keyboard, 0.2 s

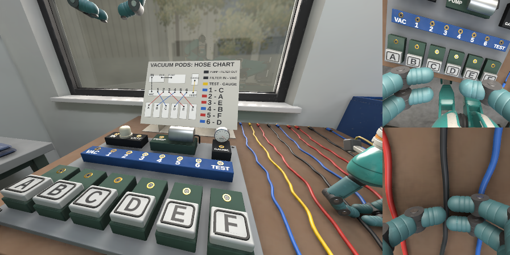R 313 252 157, 1 100 -1, 98 -1 -22, 0, tips 0 -9 129, 12 10 130, -12 7 130. L -129 -81 260, 1 100 -1, 100 -1 2, 25, tips 0 22 129, 12 -21 131, -12 -21 131. Base. Head 0 23. Camera 250, 0 39 92, 100 0 0

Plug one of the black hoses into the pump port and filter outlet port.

R> d1 r30 w2 i1 x1 L> d20 r4 w4 i4 e5 l4 x1
